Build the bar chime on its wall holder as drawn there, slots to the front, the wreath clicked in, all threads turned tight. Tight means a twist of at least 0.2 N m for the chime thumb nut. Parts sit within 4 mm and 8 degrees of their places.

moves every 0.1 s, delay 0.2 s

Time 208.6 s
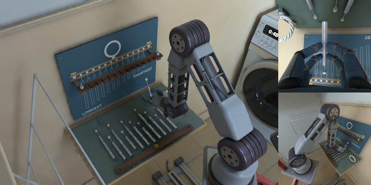C546 R512756496455539580414504450008t519488646i518512646m482511646r482487646e538638447

R470464499516496513500
R471466500512496510500
R478473500509497507500
R487484500505498505500
R494492500
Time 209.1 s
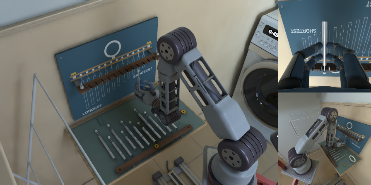C546 R497737496445504583416501445008t519488646i518512646m482511646r482487646e531640443

R498497501501499501500
hold
hold
hold
R498499503501500498500
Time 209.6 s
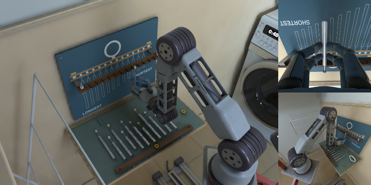C546 R495734496444500583417500444008t519488646i518512646m482511646r482487646e531640443

R495498507
R492498511501500498500
R491500513
R492502512
R493504510
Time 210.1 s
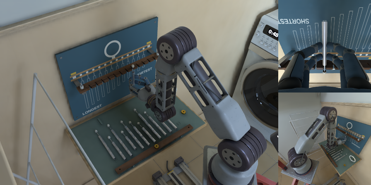C546 R492734500444500583417503444008t519488646i518512646m482511646r482487646e532639443

R496506505
R499506502
hold
hold
R500500500
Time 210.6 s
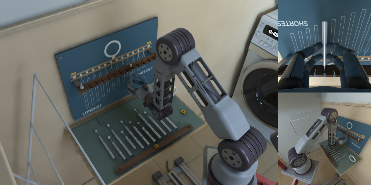C546 R490736503444500583417503444008t519488646i518512646m482511646r482487646e531642445

hold
Rt500504499i500493498m500494498r500507498
R500501500t500501499i500498499m500498499r500502499
R501501499t500499500i500501500m500501500r500499500
R504501494
R509502488500500499500t500499500i500501500m500501500r500499500
R516506484496501496500t500499500i500501500m500501500r500499500
R521511484490501493500t500497500i500503500m500504500r500498500
R523517488484501489500r500498500
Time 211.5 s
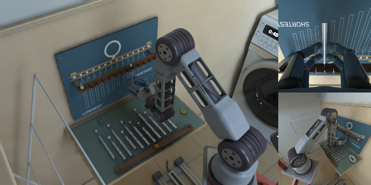C546 R494738499444503583417504444012t519486646i518514646m482513646r482486646e531641444

R524522493480502485500t500498500r500498500
R524524496478502484500
R524524496476502484500t500499500i500501500
R525524496476501484500
R525524496476501484500m500501500
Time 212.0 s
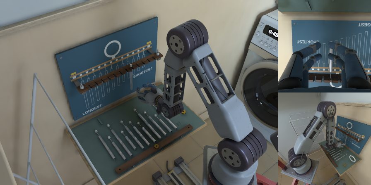C546 R507750494452545576417504445017t519484646i518517646m482516646r482483646e542628439

R525526497476501484500
R524525496476501484500
R524526496476501484500
R524526496475501485500
R523526496475501485500
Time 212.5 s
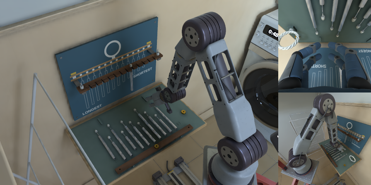C546 R520764491472583548417504445018t519483646i518517646m482517646r482483646e552622438

R522525496475500485500
R521527496476500486500
R521527497478500487500
R515524498484500491500
R509518499491500495500
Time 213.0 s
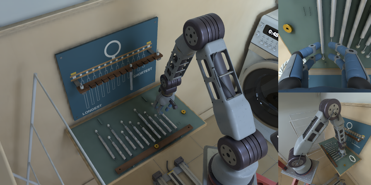C546 R532779488495600508417501444018t519483646i518517646m482517646r482483646e553630449

R504510499
hold
R500501499
hold
hold
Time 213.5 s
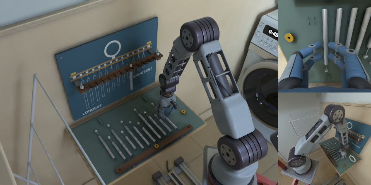C546 R535784488500600500417500444018t519483646i518517646m482517646r482483646e552635453

hold
hold
hold
R500503499
R501508499
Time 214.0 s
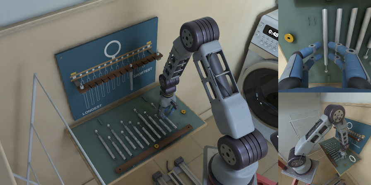C546 R535784487500600500417500444018t519483646i518517646m482517646r482483646e552635453

R501512498
R501512498
R500510499
R500508500
hold
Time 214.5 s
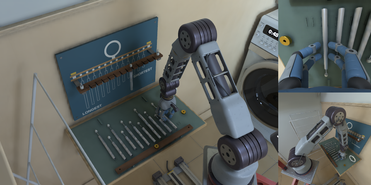C546 R535789487500600500417500444018t519483646i518517646m482517646r482483646e551638455

Rt500500501i500500501
Rt500501499i500497499m500497499r500503499
Rt500505498i500492497m500492497r500508497
R500502500t500506498i500492497m500491497r500509497
R500502500500500500500
Rt500502500
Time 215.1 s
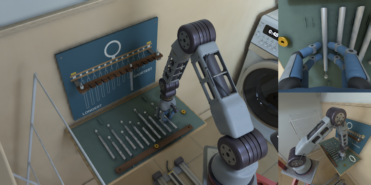C546 R535790487500600500417500444011t519486645i518513645m482513645r482487645e551639456

Ri500495499
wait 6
R500501500
R500494500
R499485499
R490474495504499503500m500496499
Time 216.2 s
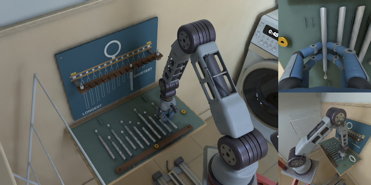C546 R535790487500600500417500444009t519487645i518512645m482512645r482488645e551638455

R479468490509498506500
R469467484515499510500i500497499
R463470481520501514500
R460472480523501516500
R458472481524501516500
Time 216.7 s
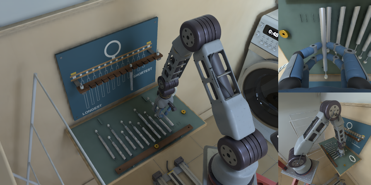C546 R525775482489598516418500443009t519487645i518512645m482513645r482488645e550625440

R455473482524500516500t500503499
R455475484523499516500
R455476486523498516500
R455477488524498516500i500496498
R455478490524498516500
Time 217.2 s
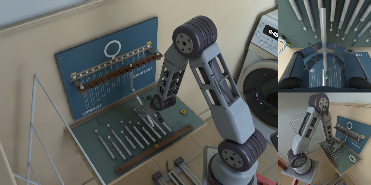C546 R501761474464576554417501444009t519487645i518512645m482513645r482488645e538621425

R456479492524498515500
R457480496524499516500
R458482499524500517500r500504499
R458483502522501517500
R458484504519501516500
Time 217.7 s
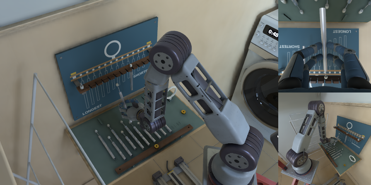C546 R478748471447534578418503442009t519487645i518512645m482513645r482488645e517635418

R467488504514501513500
R478492503509500508500
R489496502504500504500
Rr500505498
hold
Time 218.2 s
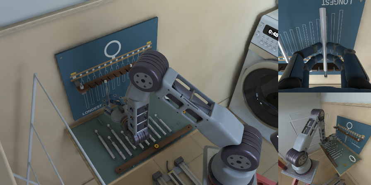C546 R461740473444501583417500444009t519487645i518512645m482513645r482488645e507646416

hold
hold
R497499504
R494499508500500501500
R492499512
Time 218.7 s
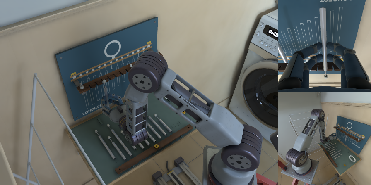C546 R460740473444500583417500444009t519487645i518512645m482513645r482488645e507646416

R492501513
R492502512
R494505509
R496506505
R499506502
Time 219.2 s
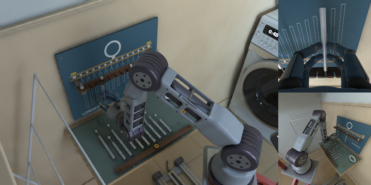C546 R456741479444499583417499444009t519487645i518512645m482513645r482488645e507648420

R500503500
hold
hold
R500501500t500501499i500498499m500498499r500502499
R500501499t500499500i500499500m500499500r500501500
R503501494i500501500m500501500r500499500
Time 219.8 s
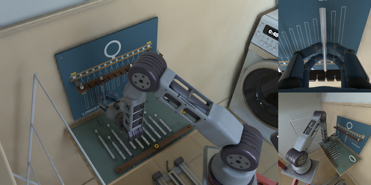C546 R456743480444500583417499444009t519487645i518512645m482513645r482488645e506650421

R508501489
R518503485497499497500
R527506485494499493500t500499501i500502501m500502501r500498501
R533510489488499489500t500498501i500503501m500503501r500497501
R535514495482499486500t500498501r500497501
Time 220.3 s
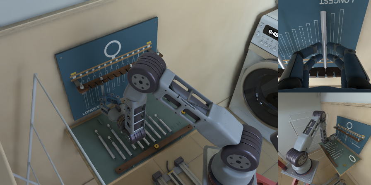C546 R461744475443504582418500443011t519486645i518513645m482514645r482487645e507646418

R537515499479499485500i500503501m500502501
R537516500479499485500t500499501r500498501
R539517501478500485500
R540517501478501486500t500499500
R540518502478501486500
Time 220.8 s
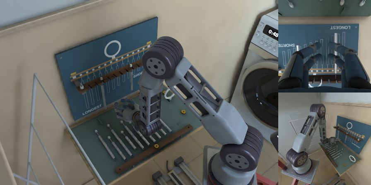C546 R481753472448544573419501442017t519484647i518517646m482517647r482484647e524630421

R541519503478501485500
R542520504478501485500
R541520504478501485500
R541521504478501485500
R540522504478500485500
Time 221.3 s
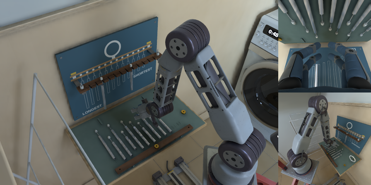C546 R503764473465580549418499443018t519483647i518517646m482517647r482483647e541621428

R539523504478500484500
R538522504479499484500
R536522504481500486500
R533523504484500488500
R523520502489501492500
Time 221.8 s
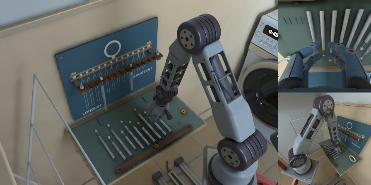C546 R526777474492599511418500443018t519483647i518517646m482517647r482483647e549626441

R512515501494501496500
R505508500498501498500
hold
R500500500
hold
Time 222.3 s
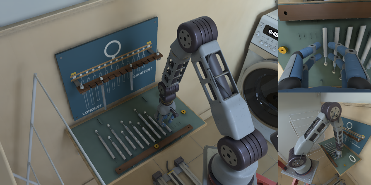C546 R533784474500600500417500444018t519483647i518517646m482517647r482483647e549631448

hold
hold
hold
hold
hold
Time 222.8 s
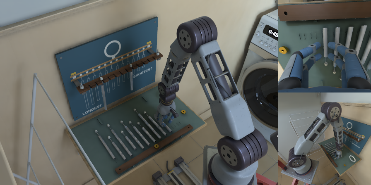C546 R533784474500600500417500444018t519483647i518517646m482517647r482483647e549631448

hold
hold
hold
hold
R500504500
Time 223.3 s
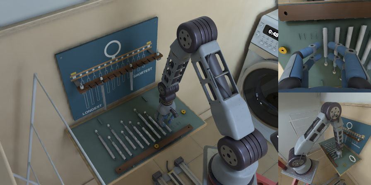C546 R533784474500600500417500444018t519483647i518517646m482517647r482483647e549631447

R500508499
R500512499
R501513499
R501511500
R500507499
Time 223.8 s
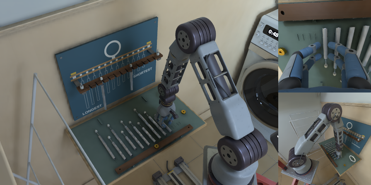C546 R533787474500600500417500444018t519483647i518517646m482517647r482483647e547635450

R500504499
hold
Rm500501500
hold
Rt500501500i500499500m500499500r500502500
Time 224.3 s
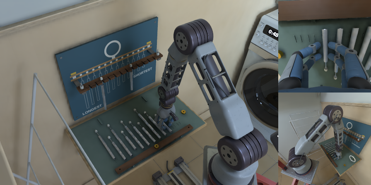C546 R533789474500600500417500444018t519483646i518517646m482517646r482483647e547636451

R500503500t500505500i500496500m500496500r500505500
hold
Ri500496500m500495500r500505500
Rt500504500i500496500m500495500r500505500
R500504499t500505500i500501500m500501500r500501500
Rt500501499i500498499m500498499r500503499
R500504499t500504498i500493497m500492497r500508497
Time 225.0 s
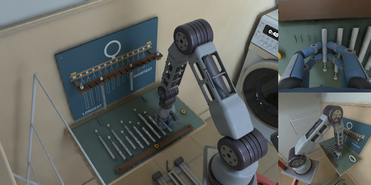C546 R533789474500600500417500444010t519487647i518514647m482513647r482487647e547636451

Rt500505497i500489496m500489496r500510496
Ri500491497r500509497
R500502499t500505498m500491497
R500496499r500509497
R500489500500499501500
